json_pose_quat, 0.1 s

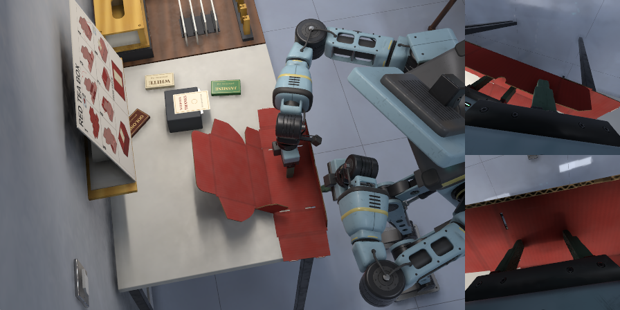R 507 -125 815, 0 0 -100, 0 100 0, 79. L 422 11 863, 31 -26 -91, 7 97 -25, 0. Base. Camera 766 784 2468, -5 -51 -86, -98 18 -5
{"right": {"position": [0.507, -0.125, 0.815], "rotation": [0.001, 0.001, 1.000, 0.001], "gripper": 0.079}, "left": {"position": [0.422, 0.011, 0.863], "rotation": [0.160, 0.014, 0.978, -0.130], "gripper": 0.000}, "base": [0.000, 0.000, 0.000]}

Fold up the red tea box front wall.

{"right": {"position": [0.505, -0.126, 0.804], "rotation": [-0.003, -0.003, 1.000, 0.001]}, "left": {"position": [0.390, 0.017, 0.865], "rotation": [0.141, 0.014, 0.978, -0.155]}}
